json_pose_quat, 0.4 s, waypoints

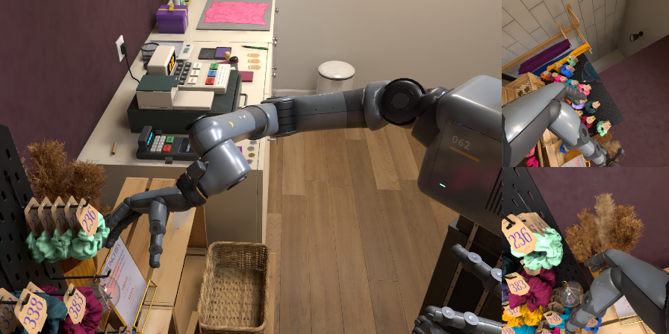R 709 -333 311, 77 33 -54, 37 -93 -2, 96, tips 17 -13 122, 29 107 123, 6 107 125, -18 107 121. L 489 105 444, 26 -95 17, -96 -26 4, 96, tips 17 13 122, 29 -106 124, 6 -107 125, -18 -107 121. Camera 918 231 924, -52 -60 -61, -75 66 -1
{"right": {"position": [0.709, -0.333, 0.311], "rotation": [0.101, -0.864, -0.161, -0.467], "gripper": 0.096, "thumb": [0.017, -0.013, 0.122], "index": [0.029, 0.107, 0.123], "middle": [0.006, 0.107, 0.125], "ring": [-0.018, 0.107, 0.121]}, "left": {"position": [0.489, 0.105, 0.444], "rotation": [0.475, 0.519, -0.379, 0.601], "gripper": 0.096, "thumb": [0.017, 0.013, 0.122], "index": [0.029, -0.106, 0.124], "middle": [0.006, -0.107, 0.125], "ring": [-0.018, -0.107, 0.121]}}

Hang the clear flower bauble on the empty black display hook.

{"right": {"position": [0.652, -0.328, 0.335], "rotation": [0.102, -0.864, -0.162, -0.465]}, "left": {"position": [0.489, 0.106, 0.444], "rotation": [0.475, 0.519, -0.378, 0.601]}}
